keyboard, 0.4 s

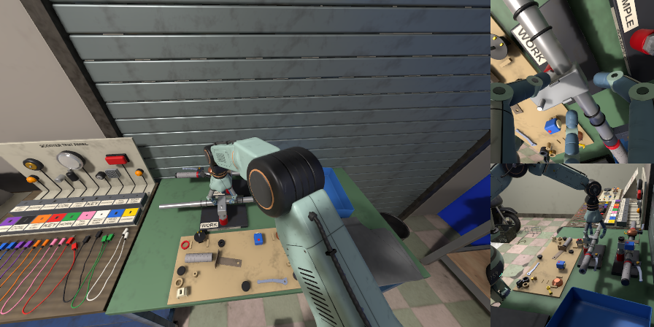R -100 596 470, 0 100 0, 81 0 58, 62, tips 0 -39 147, 34 19 146, -34 19 146. Base. Camera 739, 0 64 77, 100 0 0

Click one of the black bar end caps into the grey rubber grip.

> d2 r43 w1 x1
